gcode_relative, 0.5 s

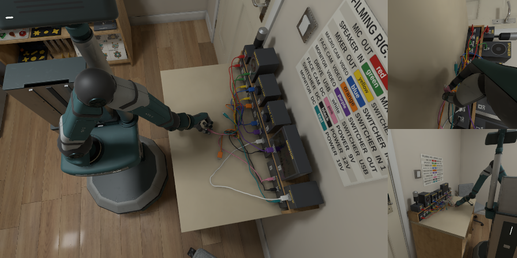R 23 527 30, 46 52 -72, -75 66 0, 0, tips 16 35 124, 16 57 125, 7 45 62. Base. Camera 389 353 996, -37 10 -92, 17 99 4

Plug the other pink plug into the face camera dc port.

G91 G1 X-7.7 Y-19.8 Z1.7 A0.0 B-0.1 C0.8 S0.2
